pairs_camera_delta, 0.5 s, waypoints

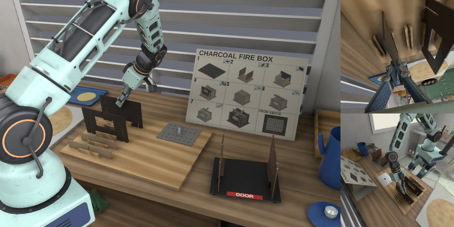R -191 -47 1171, -49 60 63, -43 46 -77, 3. Base. Camera 1482, -4 -86 -51

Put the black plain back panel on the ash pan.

position x=+12 y=-56 z=-43 rotation rx=+0.1 ry=+4.8 rz=+2.5 grip=-3 | base forward=+0 left=+0 turn_left=+0.0
